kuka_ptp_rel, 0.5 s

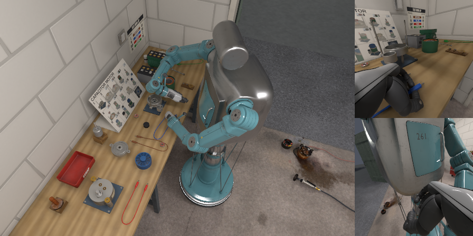R joints 52 41 -73 104 -65 103 140, 201 -185 220, -63 -40 -66, -53 85 0, 14, tips 17 26 106, 17 67 108, 6 43 74. L joints 35 -5 -89 58 69 -22 10, 253 -208 -4, -45 -38 -81, -64 77 0, 5, tips 18 -32 105, 18 -62 106, 6 -43 74. Torso joints 478. Base. Camera 424 815 1323, -11 -60 -79, -99 16 2

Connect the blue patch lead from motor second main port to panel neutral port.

R: PTP_REL {A1 0.00, A2 -0.01, A3 0.00, A4 0.09, A5 -0.01, A6 -0.04, A7 0.09}
R: GRIP(13.8)
L: PTP_REL {A1 0.20, A2 1.02, A3 0.37, A4 2.66, A5 -3.18, A6 -1.01, A7 3.45}
L: GRIP(0.0)
L: SET_thumb({thumb_x 2.7, thumb_y -22.5, thumb_z -11.3})
L: SET_index({index_x 4.6, index_y 21.1, index_z -11.8})
L: SET_middle({middle_x 0.1, middle_y 0.0, middle_z -5.7})
